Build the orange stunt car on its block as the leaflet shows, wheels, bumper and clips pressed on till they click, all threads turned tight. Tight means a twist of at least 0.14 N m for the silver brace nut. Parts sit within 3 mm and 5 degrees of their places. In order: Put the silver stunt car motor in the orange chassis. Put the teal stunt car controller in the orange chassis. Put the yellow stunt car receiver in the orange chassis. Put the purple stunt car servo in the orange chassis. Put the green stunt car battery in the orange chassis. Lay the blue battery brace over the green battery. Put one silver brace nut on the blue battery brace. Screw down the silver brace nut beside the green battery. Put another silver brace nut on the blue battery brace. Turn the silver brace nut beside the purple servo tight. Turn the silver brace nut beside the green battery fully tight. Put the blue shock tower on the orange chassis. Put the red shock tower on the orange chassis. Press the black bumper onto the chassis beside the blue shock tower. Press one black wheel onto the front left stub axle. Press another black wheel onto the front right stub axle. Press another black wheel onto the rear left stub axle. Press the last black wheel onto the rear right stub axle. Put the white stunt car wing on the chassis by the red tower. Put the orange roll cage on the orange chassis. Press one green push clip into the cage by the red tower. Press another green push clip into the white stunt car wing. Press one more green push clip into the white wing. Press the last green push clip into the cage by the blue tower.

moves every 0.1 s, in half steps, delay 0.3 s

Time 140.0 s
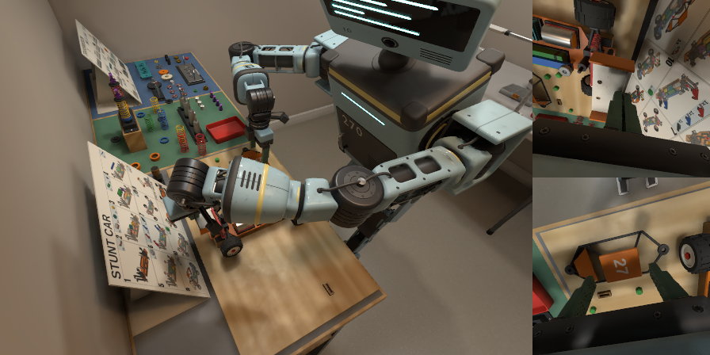C547 R497668436501600501548500412082e479616511 L456654359485594531412502453002e541605338

R501520502 L500506500497498499500
R501538502 L502510499
R501548502 L502512499499498498500
R500548500 L500512500
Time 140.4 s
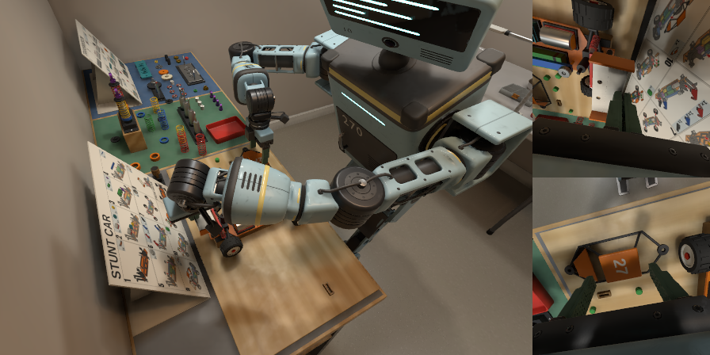C547 R497668436501600501548500412082e479616511 L456654358485594531412501453002e541605338

R500536500 L500514500
R500518500 L500514500
R500508500 L500516500
R500502500 L500520500
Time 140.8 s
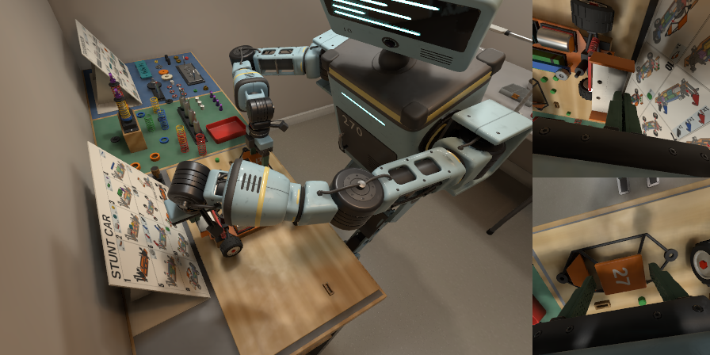C547 R497678436501600501547500412082e480621511 L456657358485594530412502452002e541606338

hold
hold
L500500500
hold
